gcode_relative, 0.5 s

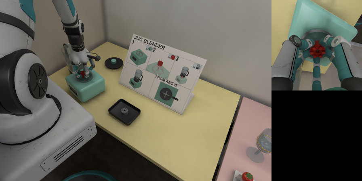R 406 340 127, 0 0 -100, -86 52 0, 29, tips 0 -21 146, 22 -6 146, 14 19 146, -13 18 146, -20 -6 145. Base. Camera 39 -332 718, 55 46 -70, 67 -74 3

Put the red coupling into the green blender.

G91 G1 X-0.9 Y0.9 Z-2.8 A0.0 B0.0 C0.0 S13.8
